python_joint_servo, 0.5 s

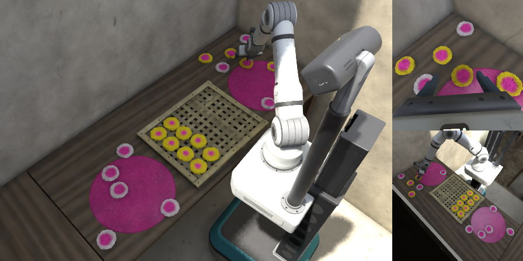R joints 45 46 104 5 -6 -3, 524 -470 77, 40 -42 -82, -74 -68 -2, 90. Torso joints 544. Base. Camera -155 822 1360, 36 -47 -80, -79 -62 1
arm.servo_j([0.789, 0.810, 1.817, 0.085, -0.103, -0.044])
arm.gripper.move(0.090)
torso.move(0.544)
base.move(0.000, 0.000, 0.000)

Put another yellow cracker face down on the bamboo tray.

arm.servo_j([0.804, 0.837, 1.804, 0.088, -0.164, -0.074])
